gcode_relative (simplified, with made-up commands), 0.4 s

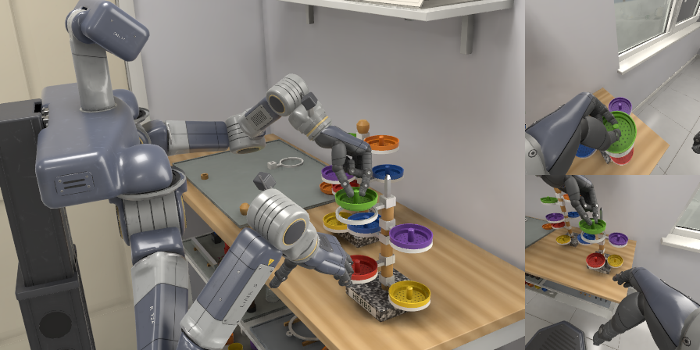R 322 -292 1072, -13 48 -87, 99 12 -8, 96, tips 15 -12 123, 21 106 124, 4 106 125, -13 107 122, -28 104 102. L 491 -143 1141, -10 -46 -88, -97 22 0, 1, tips 15 -35 124, 16 -56 125, 7 -45 62, -10 -42 56, -22 -41 51. Base. Camera 6 -1150 1631, 26 89 -37, 95 -31 -7

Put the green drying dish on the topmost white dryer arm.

T2 G91 G1 X-0.9 Y-0.2 Z-22.3 A0.0 B0.0 C0.0 S0.0
